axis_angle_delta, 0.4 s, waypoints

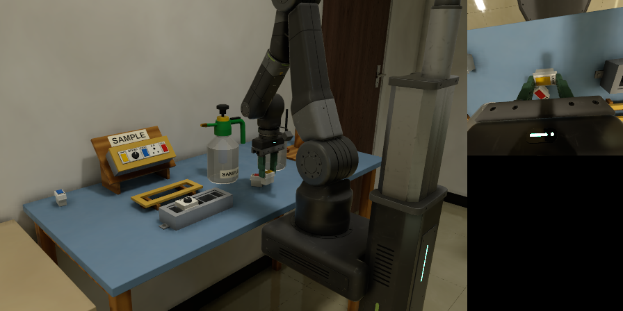R 352 -106 75, 0 0 -100, 3 100 0, 43. Base. Camera -470 839 548, 68 -66 -32, -69 -72 1

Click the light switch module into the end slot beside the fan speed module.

position: 1.4 9.6 6.3; rotation: 0.00 -0.01 -1.00 25.2; gripper: 3.3
base: 0.0 0.0 0.0
